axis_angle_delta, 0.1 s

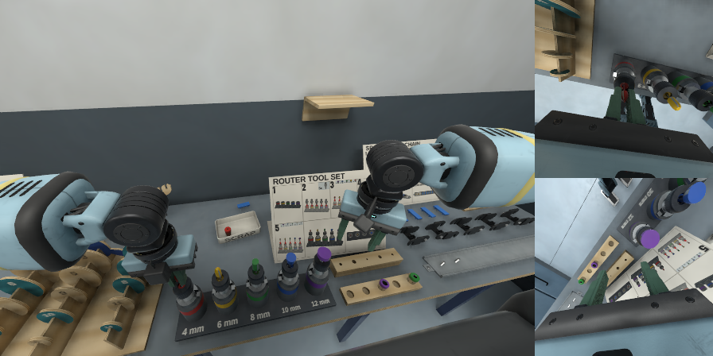R 325 -271 236, 0 1 -100, 59 81 1, 58. L 329 147 190, 1 2 -100, -1 -100 -2, 10. Base. Head -10 36. Camera 104 -15 605, 80 -15 -58, -18 -98 0

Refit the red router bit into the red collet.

right position: 0.0 0.0 0.0
left position: 0.0 -0.1 -1.1; rotation: -0.98 0.18 0.00 0.5; gripper: 0.0
base: 0.0 0.0 0.0
